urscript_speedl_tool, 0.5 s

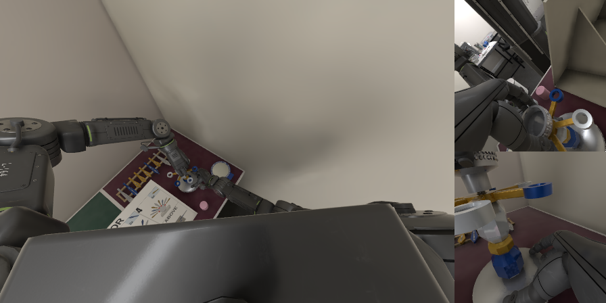R -177 755 258, -76 64 -12, -16 0 99, 49, tips 18 -2 105, 16 81 106, 6 38 53, -8 36 47, -18 35 43. L -201 611 250, 1 100 1, -60 0 80, 42, tips 13 -9 105, 20 -63 106, 5 -64 105, -8 -34 55, -18 -33 50. Base. Head -5 61. Camera 781, 0 87 48, 100 0 0

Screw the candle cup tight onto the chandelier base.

speedl(in_tool([0.000, 0.000, 0.000, 0.00, 0.00, 0.00]), a=5) # right
rq_move(148) # right
set_thumb([0.000, 0.000, 0.000]) # right
set_index([0.000, 0.000, 0.000]) # right
set_middle([0.000, 0.000, 0.000]) # right
set_ring([0.000, 0.000, 0.000]) # right
set_little([0.000, 0.000, 0.000]) # right
speedl(in_tool([0.001, 0.002, -0.001, 0.00, -0.01, 2.05]), a=5) # left
rq_move(178) # left
set_thumb([0.001, -0.028, -0.006]) # left
set_index([-0.001, 0.015, -0.003]) # left
set_middle([-0.002, 0.015, -0.003]) # left
set_ring([0.000, 0.000, -0.006]) # left
set_little([0.002, -0.002, -0.005]) # left
set_base([0.000, 0.000, 0.000])
set_head([0.00, 0.00])
